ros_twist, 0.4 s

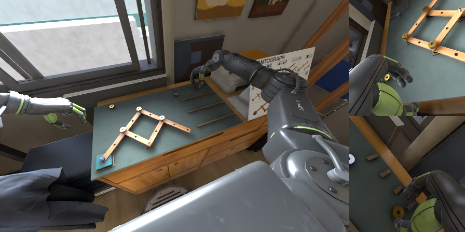R 632 -392 58, 0 0 -100, 94 35 0, 35, tips 15 22 125, 24 72 125, 6 72 125, -10 40 66, -22 39 59. L 488 242 133, 0 0 -100, -34 94 0, 36, tips 14 -22 124, 23 -73 126, 6 -72 125, -10 -40 66, -21 -39 60. Base. Head -21 51. Camera 94 -29 511, 58 -23 -78, -36 -93 0

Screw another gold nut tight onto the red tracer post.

right_twist: {linear: {x: 0.001, y: -0.004, z: -0.003}, angular: {x: 0.01, y: -0.01, z: 0.00}}
right_gripper: {position: 0.035}
right_thumb: {thumb_x: 0.000, thumb_y: 0.000, thumb_z: 0.000}
right_index: {index_x: 0.000, index_y: 0.000, index_z: 0.000}
right_middle: {middle_x: 0.000, middle_y: 0.000, middle_z: 0.000}
right_ring: {ring_x: 0.000, ring_y: 0.000, ring_z: 0.000}
right_little: {little_x: 0.000, little_y: 0.000, little_z: 0.000}
left_twist: {linear: {x: 0.000, y: 0.001, z: 0.000}, angular: {x: 0.00, y: 0.00, z: 0.00}}
left_gripper: {position: 0.036}
left_thumb: {thumb_x: 0.000, thumb_y: 0.000, thumb_z: 0.000}
left_index: {index_x: 0.000, index_y: 0.000, index_z: 0.000}
left_middle: {middle_x: 0.000, middle_y: 0.000, middle_z: 0.000}
left_ring: {ring_x: 0.000, ring_y: 0.000, ring_z: 0.000}
left_little: {little_x: 0.000, little_y: 0.000, little_z: 0.000}
cmd_vel: {linear: {x: 0.000, y: 0.000}, angular: {z: 0.000}}
head: {pan: 0.00, tilt: 0.00}
